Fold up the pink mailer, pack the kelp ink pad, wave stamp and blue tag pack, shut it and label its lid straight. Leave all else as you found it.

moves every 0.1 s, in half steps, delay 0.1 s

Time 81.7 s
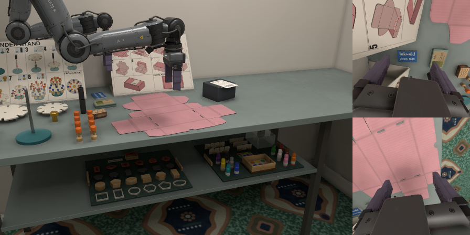C522 R498591559500600500531500405094e418545517 L420593638500600500531500405094e334548612

hold
R500496500 L500496500
R500484500e500484500 L500484500e500484500
R500468500e500466500 L500468500e500466500
R502454501e500458500 L502454501e500458500
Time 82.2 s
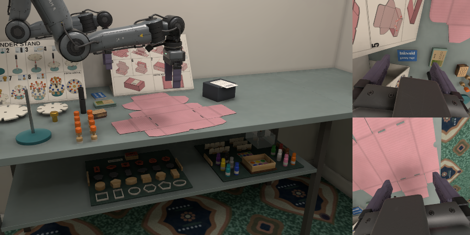C522 R498588559500600500531500405094e418544517 L420590638500600500531500405094e334547612

R500450500e502458501 L500450500e502460501
R500452500e500460500 L500452500e500460500
R500460500e500460500 L500460500e500460500
R500462500e500460500 L500462500e500460500
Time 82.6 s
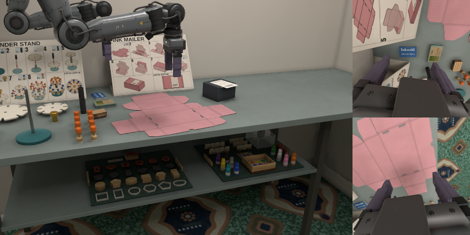C522 R498576559500600500531500405094e419533517 L420579639500600500531500405094e334535612

R500462500e500460500 L500462500e500460500
R500462500e500460500 L500462500e500460500
R500466500e498460499 L500466500e500460500
R500478500e498466499 L500478500e498464499
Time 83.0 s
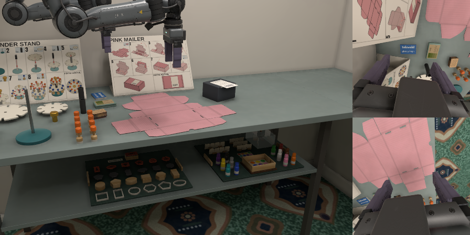C522 R498568559500600500530500405094e419524517 L420570639500600500530500405094e334526612

hold
hold
hold
hold
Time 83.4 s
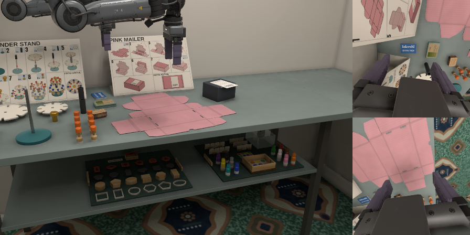C522 R498567559500600500531500405094e418522517 L420569639500600500530500405094e334524612

hold
R473534480508494479500 L536528492
R446566462517488458500 L572554487
R431576453521486453500 L579564482
R436568459522484451500 L582562484
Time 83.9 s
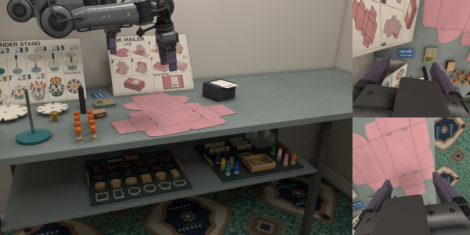C522 R492574555515599506535501406094e405526507 L428575637500600500530500405094e340526615

R436568459520484450500 L585562487
R437562460519486454500 L578558486
R461536475514492471500 L547534491
L516508499
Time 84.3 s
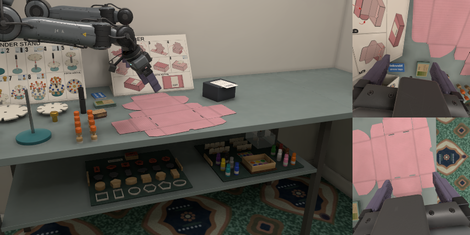C522 R476590545549583526546500411094e375523482 L447590633499600500530500405094e359527620

R502500504
hold
hold
hold
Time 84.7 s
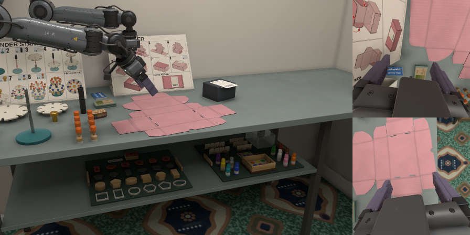C522 R476591545551582527547500412094e375523482 L448590634500600500530500405094e358527620

R500500500 L500500500 B501500499
B505501495
B511501488
B517502482
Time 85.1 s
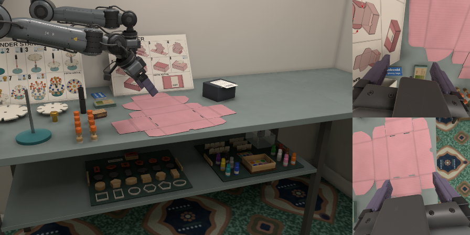C522 R477591545551582526546501411094e375523483 L449591633500600500529500404094e359527620

B522502477
B528502471
B533503465
B538503460
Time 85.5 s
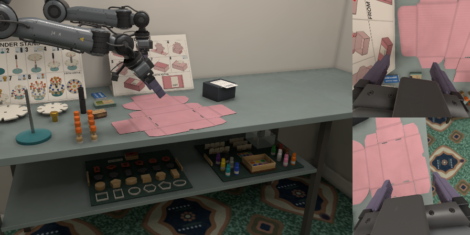C522 R486591540553582522538501408094e379523486 L465591630500600500522500402094e373527624

B542503456
B547504451
B551504446
B555503442
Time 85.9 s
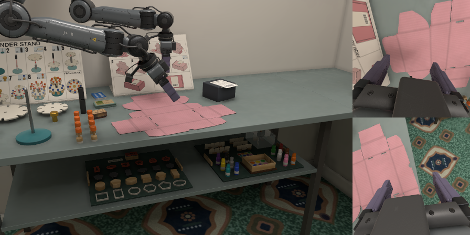C522 R502591528556582513522501403094e389523492 L497591620500600500505500400094e408527630

B558503439
B561504435
B564504432
B566503430
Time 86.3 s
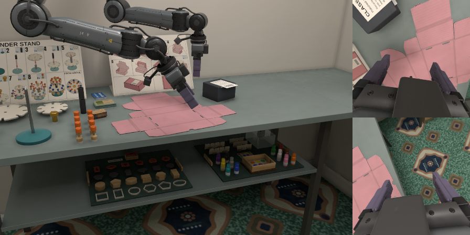C522 R517591512557582504505501400094e398523496 L529591604500600500488500401094e437527630

B569503428
B570503426
B571503425
B571504425
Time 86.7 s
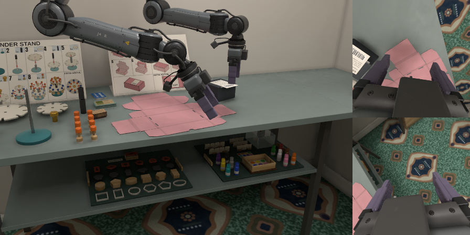C522 R533591488557582490483501402094e412523500 L564590575500600500466500406094e480527621

B571504424
B571503424
B571503425
B570503427
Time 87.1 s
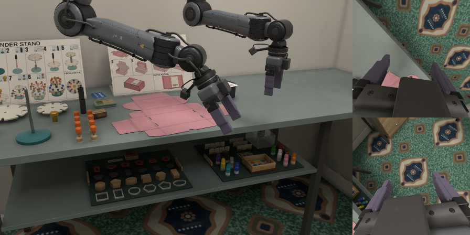C522 R543591457552582476457501410094e431523500 L596590532500600500442500418094e532527596

B568504429
B566504430
B563504433
B560503437
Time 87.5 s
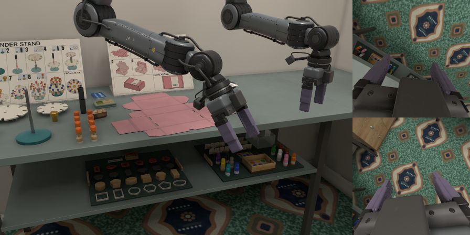C522 R545591430546582465439501421094e446523496 L614590492500600500426500433094e564527568

B557503440
B554503443
B549504448
B545504453
